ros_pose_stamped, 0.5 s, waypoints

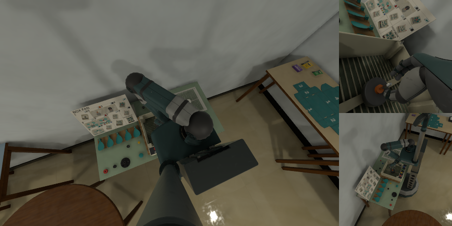R 257 137 852, 0 0 -100, 85 52 0, 36, tips 15 21 124, 24 72 125, 6 72 125. Base. Camera -8 152 1791, 34 -13 -93, -37 -93 0
pose: {position: {x: 0.2566, y: 0.1370, z: 0.8520}, orientation: {x: 0.490, y: 0.872, z: 0.001, w: 0.001}}
gripper: {position: 0.0360}
thumb: {thumb_x: 0.0154, thumb_y: 0.0213, thumb_z: 0.1241}
index: {index_x: 0.0240, index_y: 0.0722, index_z: 0.1255}
middle: {middle_x: 0.0059, middle_y: 0.0723, middle_z: 0.1250}
base: {forward: 0.0000, left: 0.0000, turn_left: 0.000}

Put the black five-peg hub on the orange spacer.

pose: {position: {x: 0.2567, y: 0.1372, z: 0.8583}, orientation: {x: 0.490, y: 0.872, z: 0.001, w: 0.001}}
gripper: {position: 0.0406}
thumb: {thumb_x: 0.0154, thumb_y: 0.0133, thumb_z: 0.1256}
index: {index_x: 0.0220, index_y: 0.0827, index_z: 0.1270}
middle: {middle_x: 0.0054, middle_y: 0.0618, middle_z: 0.1175}
base: {forward: -0.0001, left: 0.0000, turn_left: 0.000}
